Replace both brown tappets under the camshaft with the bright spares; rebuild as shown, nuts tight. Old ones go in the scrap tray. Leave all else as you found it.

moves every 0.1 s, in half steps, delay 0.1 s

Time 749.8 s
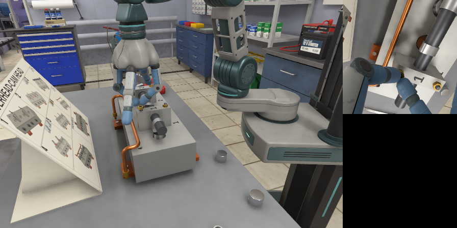C528 R478558378500600500600500491000t500488652i621500641m500507650r378500640e536493420

Rt500504498i499500501m500494497r501500500
Rt500499503i502500499m500504505r499500499
Rr499500499
Rt500500503m500503504
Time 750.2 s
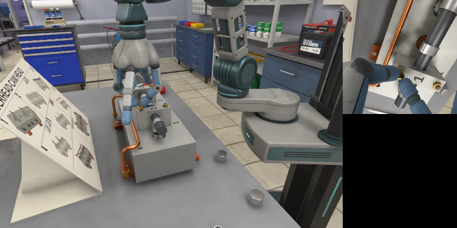C528 R478558378500600500600500491007t500486656i623500639m500511655r377500639e536493420

Rt500503501m500498502
Rt500505500m500495500
Rt500506500m500495500
Rt500506500m500494500
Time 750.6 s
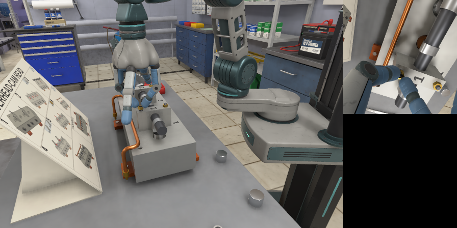C528 R478558378500600500600500491003t500488658i624500638m500511658r376500638e536493420

Rt500505499m500496499
Rt500515491i498500502m500477486r503500503
Rt500527481i495500505m500461468r507500506
Rt500532474i493500506m500454455
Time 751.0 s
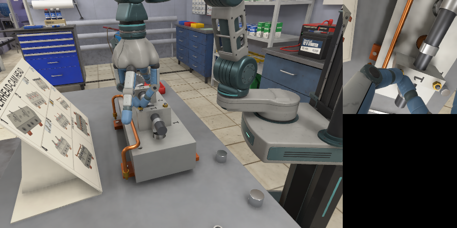C528 R478558378500600500600500491000t500494657i623500639m500507657r377500639e536493420

Ri493500506r507500505
Ri493500505r507500505
Ri493500505r507500505
Ri493500505r507500505
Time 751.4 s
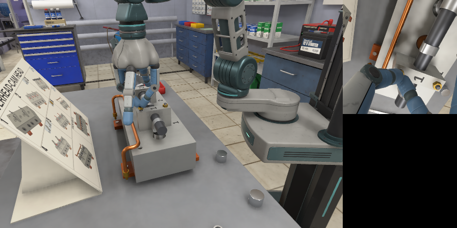C528 R478558378500600500600500491000t500494657i615500646m500507657r386500646e536493420

Ri493500505r507500505
R500498500i493500505r507500504
Ri494500503r507500504
R500498500i498500501r506500503
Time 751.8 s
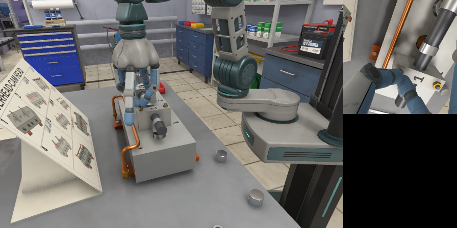C528 R478558378500600500600500491000t500494657i607500652m500507657r395500652e536493420

R500498500r506500503
Ri496500502r505500502
R500498500i496500502r504500502
R500496500
